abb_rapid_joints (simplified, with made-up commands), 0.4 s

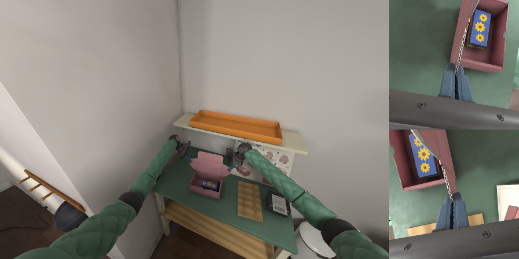R joints 41 32 -44 84 63 -83 -44, 865 -193 170, 6 34 -94, 97 -24 -2, 2. L joints 44 11 -25 57 61 -95 -85, 936 96 163, -16 -58 -80, -97 24 2, 2. Torso joints 925. Base. Camera 159 5 909, 86 6 -51, 7 -100 0
T_ROB_R: MoveAbsJ [41.2,31.6,-43.9,83.7,62.7,-83.1,-43.6], v10, fine, tool0;
T_ROB_R: g_MoveTo 2.1;
T_ROB_L: MoveAbsJ [44.4,10.5,-24.5,57.5,61.2,-95.3,-85.3], v10, fine, tool0;
T_ROB_L: g_MoveTo 2.1;
Set_torso [925.3];
Set_base [0.0,0.0,0.0];

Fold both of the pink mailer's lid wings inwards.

T_ROB_R: MoveAbsJ [38.2,32.1,-42.4,88.6,56.8,-81.6,-27.1], v50, fine, tool0;
T_ROB_R: g_MoveTo 0.2;
T_ROB_L: MoveAbsJ [38.5,11.7,-21.6,67.6,57.9,-90.0,-70.6], v150, fine, tool0;
T_ROB_L: g_MoveTo 0.0;
